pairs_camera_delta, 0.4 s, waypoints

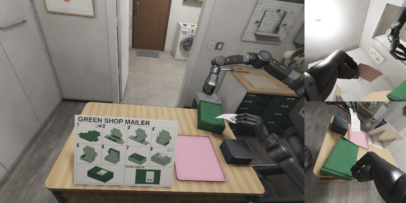R 403 -55 1059, -7 80 60, -40 53 -75, 0, tips 13 41 123, 22 49 125, 4 52 125, -12 51 122, -28 53 109. L 441 86 776, -78 -27 57, 1 90 43, 0, tips 14 -44 123, 19 -53 126, 3 -54 125, -11 -45 119, -27 -51 109. Base. Camera 1564, 10 -79 -61

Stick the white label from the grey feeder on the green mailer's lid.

R: position x=+0 y=+0 z=+0 thumb thumb_x=+0 thumb_y=+3 thumb_z=-1 index index_x=+0 index_y=+2 index_z=+0 middle middle_x=+0 middle_y=-1 middle_z=-1 ring ring_x=+0 ring_y=+0 ring_z=+0 little little_x=+0 little_y=+0 little_z=+0 | L: position x=-13 y=-38 z=+57 rotation rx=+1.2 ry=-10.8 rz=-7.6 thumb thumb_x=+6 thumb_y=-29 thumb_z=-16 index index_x=+0 index_y=+20 index_z=-9 middle middle_x=+1 middle_y=+10 middle_z=-5 ring ring_x=-1 ring_y=+0 ring_z=+0 little little_x=+0 little_y=+0 little_z=+0 | base forward=+0 left=+0 turn_left=+0.0
